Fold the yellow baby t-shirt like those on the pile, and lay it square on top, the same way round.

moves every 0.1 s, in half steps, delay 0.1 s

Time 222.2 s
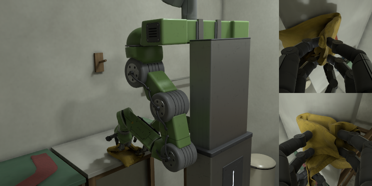C511 R488630570443570542548570447042t518471647i518528646m482530647r482471647e597604557 L470621559483572567457434561001t519506646i518488647m482493648r482508648e527593458

R488502507498496503500t500504499i500495499m500494499r500505499
R490504508t500500501i500501501m500500501r500499501
R496502502499498502500t500500502i500501503m500500502r500500502
Rr500502501
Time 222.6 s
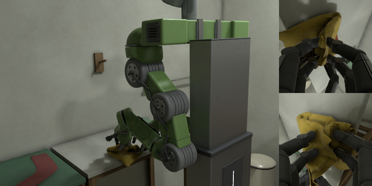C511 R485631571441570540548570447030t518476646i518521645m482522646r482478646e597604556 L470621559483572567457434561001t519506646i518488647m482493648r482508648e527593458

R502502497t500504501r500504501
Rt500504500i500495500m500496500r500504500
R504502498t500505500i500495500m500496500r500505500
R504502498t500505500i500495500m500496500r500505500
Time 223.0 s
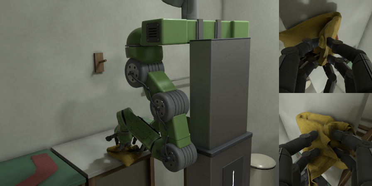C511 R486631571440570539548570447021t518481647i518517647m482518646r482482647e597604556 L470621559483572567457434561001t519506646i518488647m482493648r482508648e527593458

R502502497t500505500i500495500m500496500r500505500
R502502497t500505500i500495500m500496500r500505500
Rt500505500i500495500m500496500r500505500
R502502497t500505500i500494500m500496500r500505500
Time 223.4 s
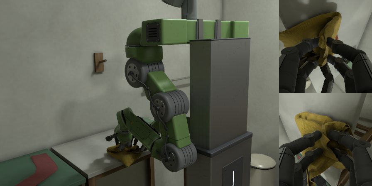C511 R486631570440570539548570447009t518487647i518512647m482513646r482488647e598604556 L470621559483572567457434561001t519506646i518488647m482493648r482508648e527593458

R502502497t500505500i500494500m500496500r500505500
R504502498t500506500i500494500m500495501r500506500
R504500498t500506499i500493499m500495500r500506500
R502500497t500508499i500491499m500494500r500506500
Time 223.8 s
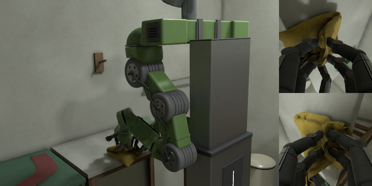C511 R487632570440570539548570447003t518490648i518509648m482510647r482492647e598604557 L470621559483572567457434561001t519506646i518488647m482493648r482508648e527593458

Rt500503499i500496498m500493499r500508499
Rt500503498m500492498
Rt500507497i500491496m500494497r500507497
Rt500519491i500473487m500476487r500525486
Rt500530483i500459473m500461473r500539472
Rt500536476i500451462m500453463r500546461
Ri500452462
Rr500546462
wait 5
R502496501
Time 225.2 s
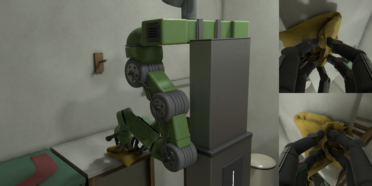C511 R487632569440570539548570447000t518492648i518509648m482509648r482494648e599604557 L470621559483572567457434561001t519506646i518488647m482493648r482508648e527593458

R502490501
R501482503499500497500
R499476504
R499474504498500499500
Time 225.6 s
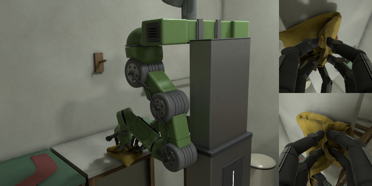C511 R487629570441571539548570447000t518492648i518509648m482509648r482494648e598604557 L470621559483572567457434561001t519506646i518488647m482493648r482508648e527593458

R501476503497500498500
R499480502
R498484503
R501492503
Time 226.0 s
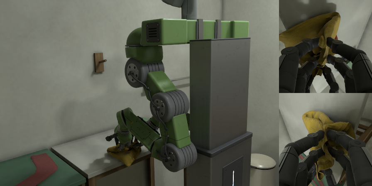C511 R487624570442572538549568446000t518492648i518509648m482509648r482494648e596604556 L470621559483572567457434561001t519506646i518488647m482493648r482508648e527593458

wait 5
Rt500531479i500456467m500457468r500542467
Rt500515490i500475484m500476485r500523484
Rt500496497i500501496m500501496r500497496
Rt500489499i500512499m500511499r500487499
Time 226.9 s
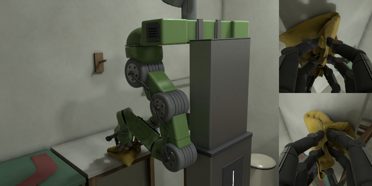C511 R487624571442572538549568446001t518491647i518508648m482509648r482494648e596604556 L470621559483572567457434561001t519506646i518488647m482493648r482508648e527593458

Rt500488500i500514500m500513500r500485500
Ri500512501
Rt500497500i500504500m500504500r500495500
Rt500501500
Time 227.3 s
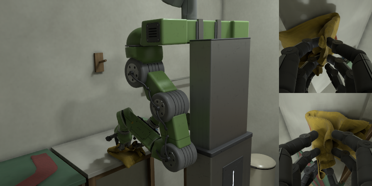C511 R487624571442572538549568446025t518479646i518520647m482520646r482480647e596604556 L470621559483572567457434561001t519506646i518488647m482493648r482508648e527593458

Ri500499500m500499500r500501500
Ri500499500
hold
hold
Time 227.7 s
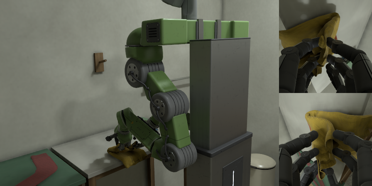C511 R487624571442572538549568446024t518480646i518521647m482520646r482480647e596604556 L470621559483572567457434561001t519506646i518488647m482493648r482508648e527593458

hold
hold
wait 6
R498504496
R496508495
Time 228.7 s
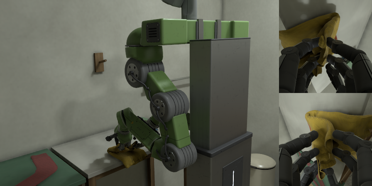C511 R487624571442572538549568446024t518480646i518520647m482520646r482480647e596604556 L470621559483572567457434561001t519506646i518488647m482493648r482508648e527593458

R496512495501502498500
R495512497
R493506500
R491500503
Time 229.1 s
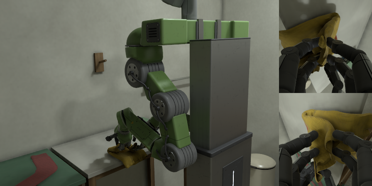C511 R486626570443572539549568446024t518480646i518520647m482520646r482480647e595604556 L470621559483572567457434561001t519506646i518488647m482493648r482508648e527593458

R489498505
R489498505t500502500i500497500m500498500r500503500
Rt500504500i500495500m500496500r500505500
R500500500t500504500m500496500r500505500
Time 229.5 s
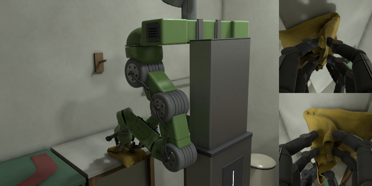C511 R484626571443572539549568446022t518481646i518519647m482519646r482481647e592604555 L470621559483572567457434561001t519506646i518488647m482493648r482508648e527593458

R504500498t500504500i500495500m500496500r500505500
Rt500504500i500495500m500496500r500505500
R504500498t500504500i500495500m500496500r500505500
Rt500504500i500495500m500496500r500505500
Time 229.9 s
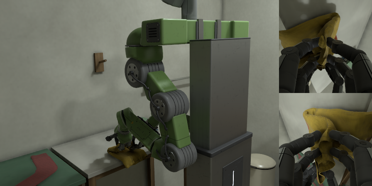C511 R484626570443572539549568446010t518487646i518513647m482515646r482487647e593604555 L470621559483572567457434561001t519506646i518488647m482493648r482508648e527593458

R502500497t500504500i500495500m500496500r500505500
R502500497t500504500i500495500m500495500r500505500
Rt500504500i500495500m500495500r500505500
Rt500505500i500494500m500495500r500505500
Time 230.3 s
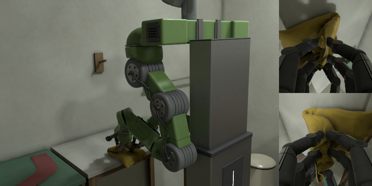C511 R484626570443572539549568446002t518491647i518508647m482510647r482492647e593604555 L470621559483572567457434561001t519506646i518488647m482493648r482508648e527593458

Rt500505500i500493500m500494500r500506500
Rt500507499i500492499m500493499r500507499
Rt500502499i500496498m500492499
Rt500510496i500486494m500488495r500512495
Rt500522488i500469482m500470483r500530482
Rt500532479i500456467m500457468r500543467
Rt500535476i500452461m500453462r500547461
Rm500454463
hold
R502498501498500499500
R499490509497500498500 L497494505497500501500
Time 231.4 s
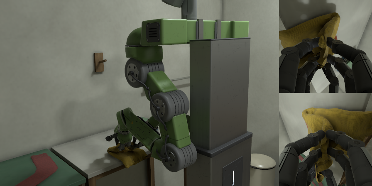C511 R484626570443572539549568446000t519492648i518508648m482508648r482494648e593604556 L470621559483572567457434561001t519506646i518488647m482493648r482508648e527593458

R496480517495500497500 L493488510494498501500
R492470526494500494500 L486480517491496499500
R489462534494502491500 L481474521488494499500
R487458537492502490500 L480472523487494501500
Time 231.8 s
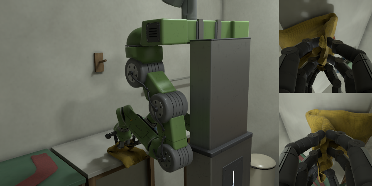C511 R484623573445575536551565444000t519492648i518508648m482509648r482494648e590604554 L469619561483575564456436563001t519506646i518488647m482493648r482508648e523594461

R487458537492502490500 L482472524486494500500
R484458538491502489500 L481468526484494499500
R480460537488502485500 L477466528483496496500
R477460535487502484500 L473464530481498492500
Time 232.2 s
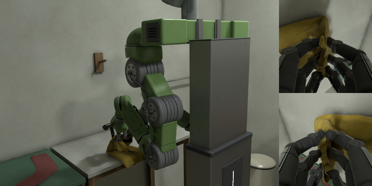C511 R481614581451581532555558439000t519492648i518508649m482509648r482494648e577603553 L464613566480581555453442567001t519506646i518488647m482493648r482508648e512597472

R473458533485502483500 L470462531479498488500
R472458534486502481500 L470460531479498488500
R473458533485502483500r500546462 L471462529479500491500
R479466524487502487500 L477468523483500493500
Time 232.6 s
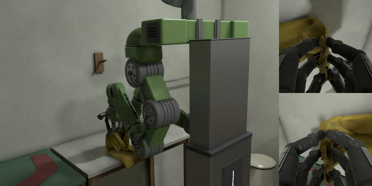C511 R476606588462589524561544433000t518492648i518508649m482508648r482494648e559597558 L458606572485589543448456573001t519505646i518488647m482493648r482508648e501594491

R486474517492500490500 L484476516487500494500r500455465
R496486507496500495500 L493486507
R500494500
L504498498
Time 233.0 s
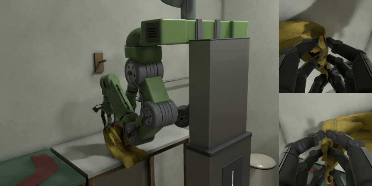C511 R472601592469593518563534430000t518492648i518508649m482508648r482494648e549590562 L454601576489593534446466577001t519505646i518488647m482492648r482508647e495587501

hold
hold
hold
R504498501
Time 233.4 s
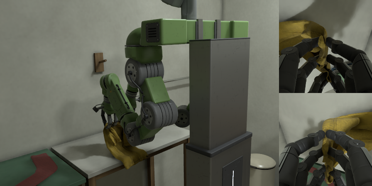C511 R472601592469593518563534430000t518492648i518508649m482508648r482494648e549590562 L454601576489593534446465577001t519505646i518488647m482492648r482508647e495587501

hold
hold
R503500499
hold
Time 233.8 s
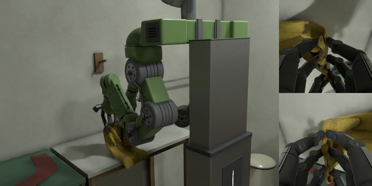C511 R473600592469593518563534430000t519492648i518508649m482508648r482495648e549590562 L454601576489593534446465577001t519505646i518488647m482492648r482508647e495587501

hold
hold
R500500500497506498500 L499500502498500499500
R497500501491516496500 L498500503495500497500
R495500504484524494500 L494500508494500494500
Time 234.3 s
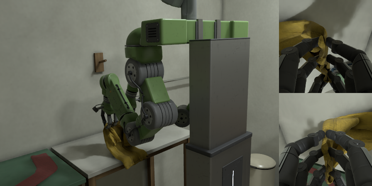C511 R472601592471594517561532428000t518492648i518508649m482508648r482495648e549590563 L454601576490594534446466577001t519505646i518488647m482492648r482508647e494587501

R494500506482530495500 L493502510494500494500
R492502504480534494500 L491502511494500494500
R493502503478534493500 L491502511493500493500
R495502504478534493500 L491500511492500494500
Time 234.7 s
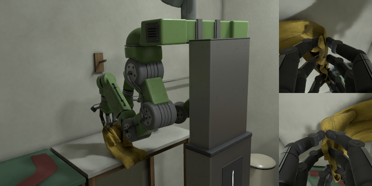C511 R471602593478597510544519412000t518493648i518508649m482508648r482495648e545586565 L452602578494595529445473579001t519505646i518488647m482492648r482508647e492584505

R495502504480534494500 L493502510492500494500
R495502504480534494500 L493502510494500494500
R494502506480534494500 L491502511494500494500
R492502504480534494500 L491502511494500494500
